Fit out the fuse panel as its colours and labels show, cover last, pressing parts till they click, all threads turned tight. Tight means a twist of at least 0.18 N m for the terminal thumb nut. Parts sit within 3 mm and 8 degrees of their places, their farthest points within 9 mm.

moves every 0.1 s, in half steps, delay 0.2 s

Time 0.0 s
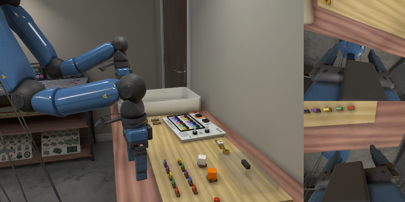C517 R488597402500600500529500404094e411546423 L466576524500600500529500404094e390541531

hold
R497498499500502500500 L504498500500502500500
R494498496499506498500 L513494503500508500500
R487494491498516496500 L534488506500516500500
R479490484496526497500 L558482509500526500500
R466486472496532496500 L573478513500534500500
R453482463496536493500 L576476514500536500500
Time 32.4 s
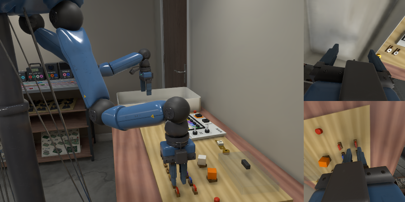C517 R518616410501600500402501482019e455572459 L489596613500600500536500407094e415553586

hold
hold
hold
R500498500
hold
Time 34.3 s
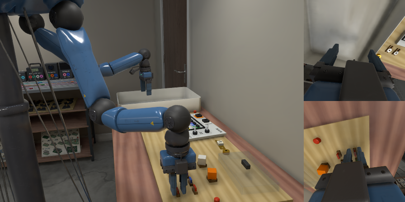C517 R517620407500600500402500482019e456571457 L489596614500600500536500407094e415553586

R500500500
hold
R500500500500500500481
hold
hold
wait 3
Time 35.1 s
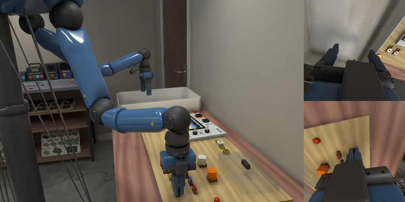C517 R517621407500600500402500482005e456571457 L489596614500600500536500407094e415553586

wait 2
R500490500
R499480503
R501468511
R503460528
R508468556
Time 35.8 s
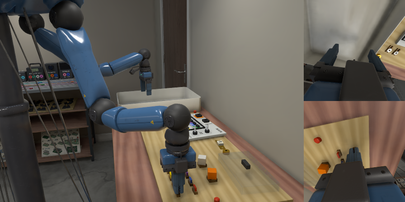C517 R517619407500600500402500482004e456571457 L489596614500600500536500407094e415553586

R510486584
R512496601
R516498608501498502500
R515500611
R514500609502498499500
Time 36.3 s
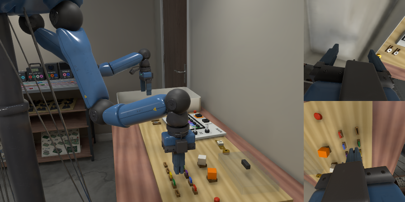C517 R519612421500600500402500482004e453574465 L489596614500600500536500407094e415553586

R513500607502496499500
R514500609
R514500609500498500500
R516500608
R516500610502498499500
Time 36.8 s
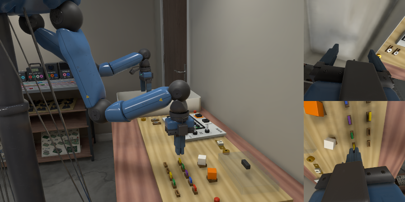C517 R523612455500600500402500480004e450577475 L489596614500600500536500407094e415553586

R516500610502496499500
R516500608
R514500609
R516500608502498499500
R516500608
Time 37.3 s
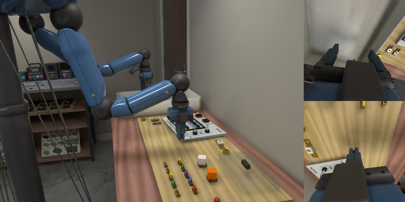C517 R527613485500600499403500478004e451576482 L489596614500600500536500407094e415553586

R516498608503496501500
R514498609
R515500611
R516500608500498500500
R515502602
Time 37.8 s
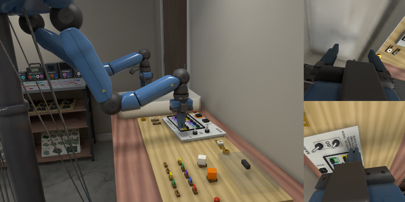C517 R531613515499600500403499475004e458573492 L489596614500600500536500407094e415553586

R512504592
R509504567
R505504538
R503502514
hold
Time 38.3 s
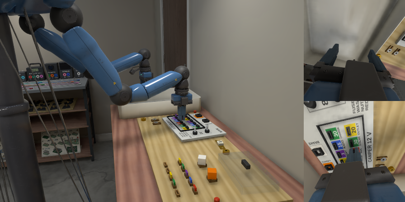C517 R535614541499600499403499475004e466568503 L489596614500600500536500407094e415553586

hold
hold
hold
hold
hold
R500502500
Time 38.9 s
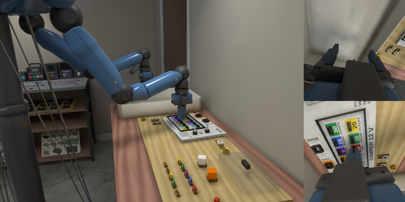C517 R535614543500600500403499475004e467567504 L489596614500600500536500407094e415553586

R500506500
R500506500
R500508500
R498510501
R498514501
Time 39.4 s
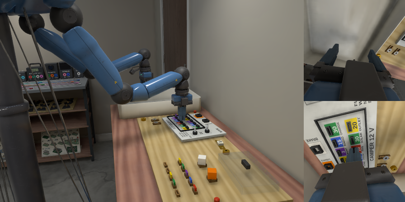C517 R535615543499600500403499475004e467567504 L489596614500600500536500407094e415553586

R499518498
R499524498500500500500
R499530498
R499532498
R499532498
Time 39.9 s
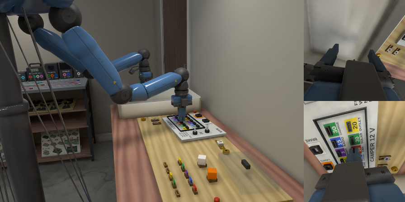C517 R535616543501600500403501475004e466567504 L488596613500600500536500407094e415553586

R499530498
hold
hold
R499518498
R499508498
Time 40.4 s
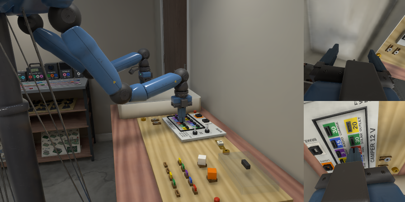C517 R535617543501600500403501475004e467567504 L488596613500600500536500407094e415553586

R499502498
R497498499
hold
hold
hold
